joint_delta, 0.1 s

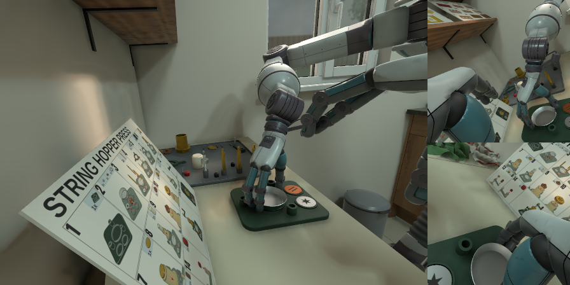R joints 98 44 -109 118 41 -45 55, 595 -29 38, -1 0 -100, 76 65 -1, 99, tips 21 -2 153, 34 118 155, 9 118 155. L joints -22 110 16 133 44 2 40, 536 192 234, 26 -36 -90, -51 73 -45, 119, tips 21 14 152, 30 -130 154, 6 -130 154. Torso joints 520. Base. Camera 742 435 344, -1 -95 -30, -100 4 -7

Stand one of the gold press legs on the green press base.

R512504505509517493494499t500501500i500500500m500500500 Lt500500500i500500500m500500500 B500500500
